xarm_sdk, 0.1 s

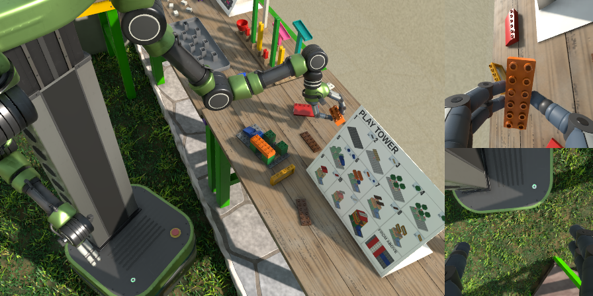R 72 -221 615, 0 0 -100, 100 0 0, 126, tips 0 -75 146, 12 74 147, -12 74 147. L 542 638 853, 68 23 -70, -46 -61 -65, 25, tips 0 20 144, 12 -22 146, -12 -22 146. Base. Camera 823 -417 1942, -37 50 -79, 80 60 0
right.set_servo_cartesian([72.0, -221.0, 614.6, -179.9, 0.0, 90.0])
right.set_gripper_position(850)
right.move_thumb(0.0, -74.9, 145.6)
right.move_index(11.5, 73.7, 146.7)
right.move_middle(-11.5, 73.7, 146.7)
left.set_servo_cartesian([542.0, 638.1, 853.2, -137.1, -18.0, -52.7])
left.set_gripper_position(168)
left.move_thumb(0.0, 20.2, 144.1)
left.move_index(11.5, -21.9, 146.3)
left.move_middle(-11.5, -21.9, 146.3)
base.move(0.0, 0.0, 0.0)

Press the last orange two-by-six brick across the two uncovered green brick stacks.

right.set_servo_cartesian([72.6, -221.3, 614.6, -179.9, -0.1, 90.0])
right.move_index(11.5, 73.6, 146.8)
right.move_middle(-11.5, 73.6, 146.7)
left.set_servo_cartesian([534.7, 628.6, 856.0, -134.4, -7.4, -74.8])
left.set_gripper_position(68)
left.move_thumb(0.0, -7.0, 131.9)
left.move_index(11.5, 3.8, 135.5)
left.move_middle(-11.5, 3.9, 135.4)
base.move(0.1, 0.1, 0.0)
